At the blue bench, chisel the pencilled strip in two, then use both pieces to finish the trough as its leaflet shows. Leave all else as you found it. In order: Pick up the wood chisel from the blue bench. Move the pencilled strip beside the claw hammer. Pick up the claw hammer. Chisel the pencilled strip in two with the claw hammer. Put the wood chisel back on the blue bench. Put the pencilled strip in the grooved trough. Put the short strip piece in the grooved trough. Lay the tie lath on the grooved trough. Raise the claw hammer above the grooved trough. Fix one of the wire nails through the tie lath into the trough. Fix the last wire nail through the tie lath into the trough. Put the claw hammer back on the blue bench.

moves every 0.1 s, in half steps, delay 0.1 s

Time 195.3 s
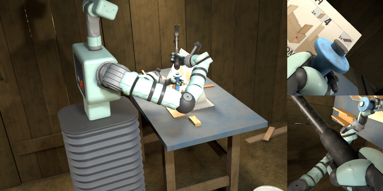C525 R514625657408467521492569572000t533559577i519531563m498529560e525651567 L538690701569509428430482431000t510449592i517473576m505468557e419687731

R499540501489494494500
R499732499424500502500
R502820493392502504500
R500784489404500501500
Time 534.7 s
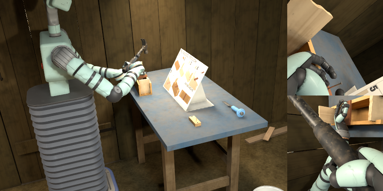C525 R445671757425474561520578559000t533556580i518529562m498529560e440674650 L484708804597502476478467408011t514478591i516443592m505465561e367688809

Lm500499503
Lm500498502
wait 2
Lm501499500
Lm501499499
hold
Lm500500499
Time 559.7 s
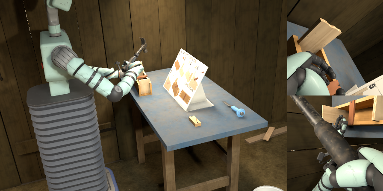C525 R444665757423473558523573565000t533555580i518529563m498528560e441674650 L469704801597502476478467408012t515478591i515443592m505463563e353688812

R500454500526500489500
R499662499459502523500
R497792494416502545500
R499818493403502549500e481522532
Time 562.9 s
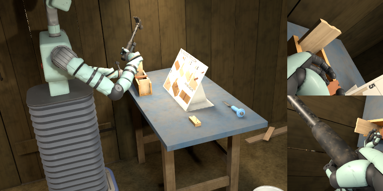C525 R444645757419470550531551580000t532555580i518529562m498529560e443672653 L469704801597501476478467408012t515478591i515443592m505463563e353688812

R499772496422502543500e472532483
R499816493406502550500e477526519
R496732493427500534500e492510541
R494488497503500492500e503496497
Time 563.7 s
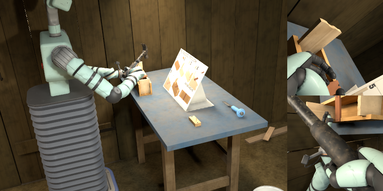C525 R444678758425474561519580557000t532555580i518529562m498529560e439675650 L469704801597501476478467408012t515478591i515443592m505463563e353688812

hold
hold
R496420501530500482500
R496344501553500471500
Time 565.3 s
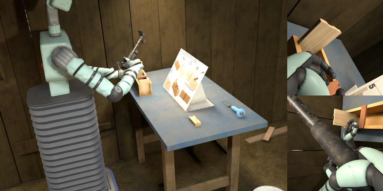C525 R444657758421471555527563572000t533555580i518529562m498529559e441673651 L469704801597501476478467408012t515478591i515443592m505463563e353688812

R501554499490502507500
R499728499434502536500e468532481
R497808494409502550500
R496798493409502547500
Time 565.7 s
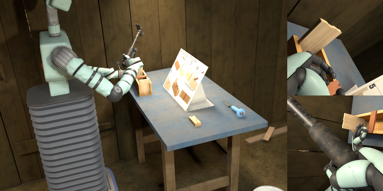C525 R444667758423471557524570567000t532555580i518529562m498529559e439675650 L469704801597502476478467408012t515478591i515443592m505463563e353688812

R496596496470500509500
R494346500547500468500
R496238501577498453500e512486469
R499230499583498450500e515486504
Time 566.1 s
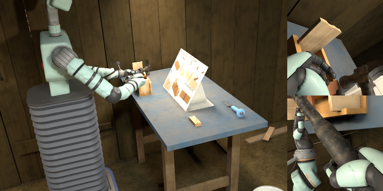C525 R444688758427474564513586549000t534555580i518530563m499528561e439676651 L469704801597502476478467408012t515478591i515443592m505463563e353688812

R496292496571498461500e511490523
R497366497548498475500e508492526
R500534500496500504500e489510497
R499714499440502533500
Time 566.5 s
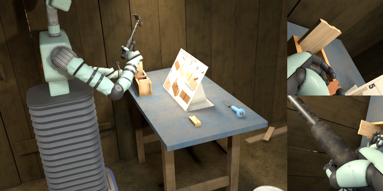C525 R444643757419470550531549581000t532555580i518529562m498529560e442672653 L469704801597501476478467408012t515478591i515443592m505463563e353688812

R499804493410502548500
R499808493405502548500
R496620496463500514500
R494370500539500471500e502498470
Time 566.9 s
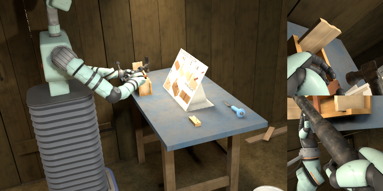C525 R445701757429477566506592538000t532556580i518529562m498529560e438676654 L469704801597502476478467408012t515478591i515443592m505463563e353688812

R496320499553500465500e505494468
R496402496e503496489
Re497502500
R501496499506500497500
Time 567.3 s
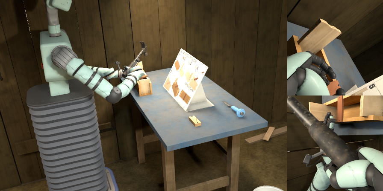C525 R444678757425474561519580557000t532555580i518529562m498529560e439675650 L469703801597501476478467408012t515478591i515443592m505463563e353688812

hold
R496492499
R494440500523498486500
R496366501546498472500
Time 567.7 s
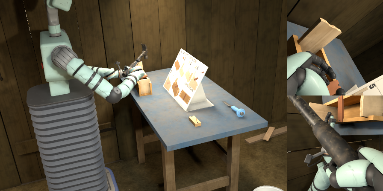C525 R444678757426474561518581556000t533555580i518529562m498529560e439675650 L469704801597502476478467408012t515478591i515443592m505463563e353688812

R497324500559500466500
R496324499560498467500
R497474497517500492500
R497682497452502525500
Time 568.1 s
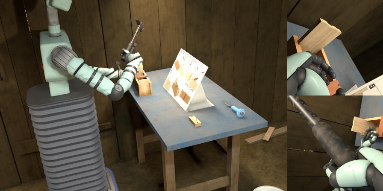C525 R444646758419470551530553579000t533555580i518529562m498529560e443671652 L469704801597501476478467408012t515478591i515443592m505463563e353688812

R499798496412502547500
R499818493402502551500e481524541
R497648494454502519500e490514527
R494390500534500475500
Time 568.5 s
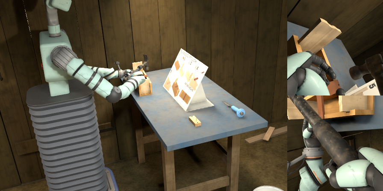C525 R445699758428477566507592539000t533555580i518529562m498529560e438677654 L469704801597502476478467408012t515478591i515443592m505463563e353688812

R494250500574498456500
R496226499586498450500
R496278496574498459500
R497344497554498473500
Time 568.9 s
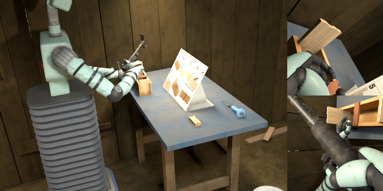C525 R444661758422471556525567570000t533555580i518529562m498529560e441673650 L469704801597501476478467408012t515478591i515443592m505463563e353688812

R501496499509500497500e487516507
R499686499449502528500
R497794497414502547500
R497816494403502549500
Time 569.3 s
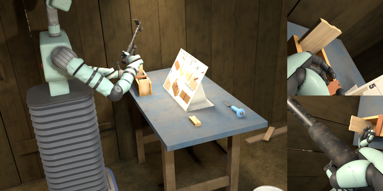C525 R444662758422471555526566571000t532555580i517529562m498529559e440674651 L469704801597502476478467408012t515478591i515443592m505463563e353688812

R496668493
R496412499527500479500
R496316499556500465500
R496384496536500476500
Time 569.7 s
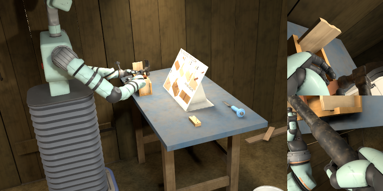C525 R444693758428475564511588546000t533555580i518530563m498528561e439676652 L469704801597502476478467408012t515478591i515443592m505463563e353688812

R496466496
Re493510507
hold
hold
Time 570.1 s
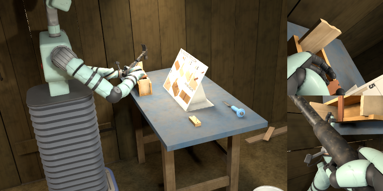C525 R444678757425473561518580557000t533555580i518529563m498529560e439675650 L469704801597502476478467408012t515478591i515443592m505463563e353688812

hold
R498472458509508492500 L499456499t500499499i500502499
R503454417511516489500 L501422501501500501500t500494498i501506498m500501498
R504448401513520487500 L507432504511496506500t500499499i500501499m500501500
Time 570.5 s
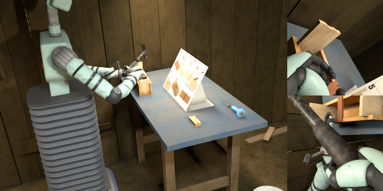C525 R444677754427474563519580556000t533555580i518529563m498528560e439675646 L469700801597502476478467408012t515478591i515444592m505463563e353687813

R504448401513520487500 L513458507520492512500t500494498i500505498m500500498
R503444405514520489500 L518476510524490516500t500501501i500499501m500500501
R504444407514520489500 L518484513527490516500t500499500i500502500m500499500
R504448407513518487500 L518488516527490516500t501496499i501505499m500500498
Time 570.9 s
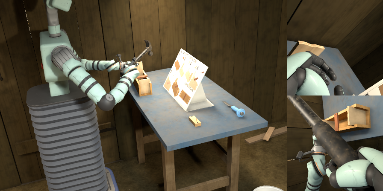C525 R446666733437474573533576556000t533555580i518529563m498528560e431673623 L472691803598512482485477404005t515473589i515448590m505463561e359683818

R503448408513518487500 L520488517525490517500t500501501i500499501m500500501
R503448408513518487500 L520488517525490517500t500502501
R503448408513518487500 L520490517527488516500m500500502
R503448408513518487500e423488447 L520490514527488516500
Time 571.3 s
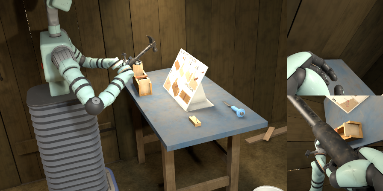C525 R448656713447473581545572553000t533555580i518529563m498528560e419667605 L477689808596527493494496400005t515473590i515448591m505464562e367681818

R504448410513520487500e420490455 L518490516525490517500
R504448410511520489500e420490461 L510492510515494510500
R504452415510518487500e427496471
R499468448509510489500
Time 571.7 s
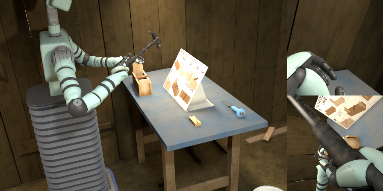C525 R449645693460471587556567549000t533555580i518529563m498528560e402662593 L481688811593537505500513401007t515475590i515446592m505463562e374679817

hold
R499492501
hold
hold
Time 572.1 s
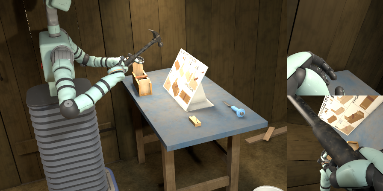C525 R450642686463469588559565548000t533555580i518529563m498528560e396662591 L481688811593537505500513401007t515475590i515446592m505463562e374679817

hold
L494496503
hold
hold
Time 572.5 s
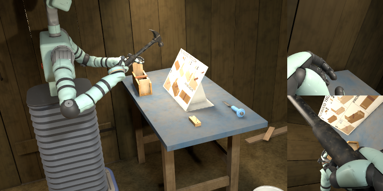C525 R450642686463469588559565548000t533555580i518529563m498528560e396662591 L481688811593537505500513401007t515475590i515446592m505463562e374679817

hold
B501498497
B504491488
B509481474
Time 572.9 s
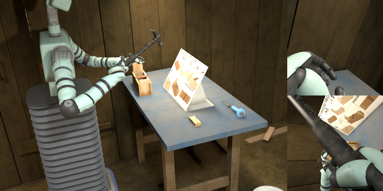C525 R450642685464469588559565547000t533555580i518529563m498528560e396662591 L482688810593537504499513401007t515475590i515446592m505463562e375679817

L502496493 B513471461
R507502485 B516463450
R504500487 B519455440
B521450433
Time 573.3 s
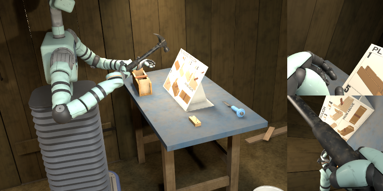C525 R456642661475470592565565539000t533555580i518529563m498528560e391662577 L503689781592537492486513402007t515475590i515446592m505463562e395679804

R493494498504502490500 B521446428
B522445426
B522445427
B521448430
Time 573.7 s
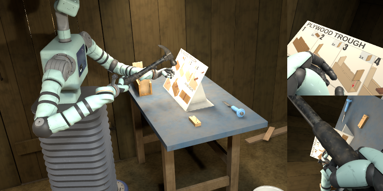C525 R457642620497469595573564524000t533555580i518529562m498529560e375662554 L530688727588537472465513407007t515475590i515446592m505463562e428679774

B519452436
B517458445
B515467455
B511476467
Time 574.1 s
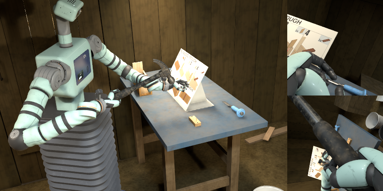C525 R451642585514468594576564510000t533555580i518529563m498529560e357662535 L543688676582538457449513415007t515475590i515446592m505463562e452679741

R498492516496498490500 B506485480
hold
hold
L498498507500500500500
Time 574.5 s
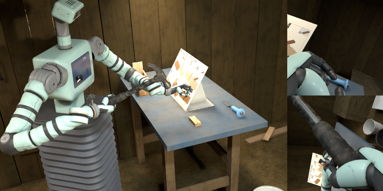C525 R448642577518468593577563507000t533555580i518529563m498529560e350663530 L544688663580537452445513418007t515475590i515446592m505463562e459679729

R500494503496500493500
hold
hold
R497494500496500493500
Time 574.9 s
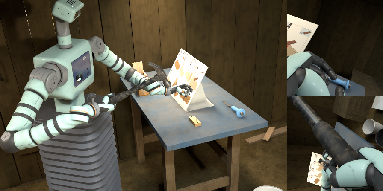C525 R448642578518469593577564507000t533555580i518529563m498528560e351663530 L544689664580538452445513418007t515475590i515446592m505463562e459679729

hold
L497496506
hold
L499510504
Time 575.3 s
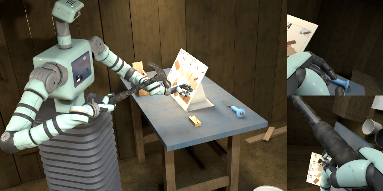C525 R448642578518469593577564506000t533555580i518529563m498528560e351662530 L544688664580538453445513418007t515475590i515446592m505463562e459679729

L498546507
L497580511
L497592514
L498594516
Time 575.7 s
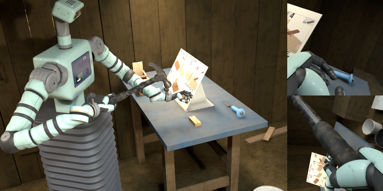C525 R448642577518469593577564506000t533555580i518529563m498528560e351662530 L544701665580538453445513418007t515475590i515446592m505463562e456682728

L498592516
L500582511500498500500
L501562504
L504544499
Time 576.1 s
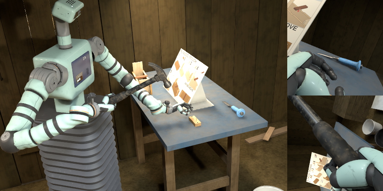C525 R448642578518469593577564506000t533555580i518529563m498528560e351662530 L545721668580537453445513417007t515475590i515446592m505463562e453686723

L506536497e510498476
L506528497
L504514501
hold
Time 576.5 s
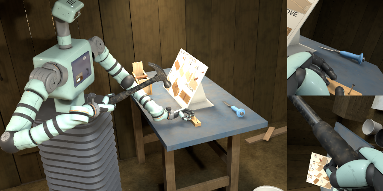C525 R448642577518469593577564506000t533555580i518529563m498528560e351662530 L546729667580537453445513417007t515475590i515446592m505463562e454686717

hold
hold
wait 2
L500496500
hold
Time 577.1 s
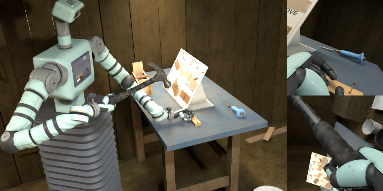C525 R448642578518469593577564506000t533555580i518529563m498528560e351662530 L547729667580538453445513417007t515475590i515446592m505463562e454686717

hold
L503500494
L506500486
L507500485497502500500
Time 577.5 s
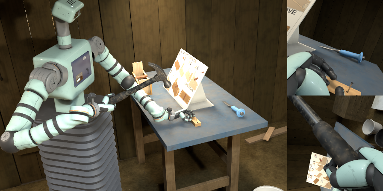C525 R448642578518469593577564506000t533555580i518529563m498528560e351662530 L547729665580537453445513417007t515475590i515446592m505463562e455686716

L510500487
L513500490500500500500
L513500493
hold
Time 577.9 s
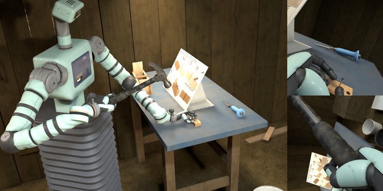C525 R448642577518469593577564506000t533555580i518529563m498528560e351662530 L550730662580537452445513418007t515475590i515446592m505463562e457686711

hold
L497496503
hold
Lt500497500i500503500
Lt500495500i500505500
Li500505500
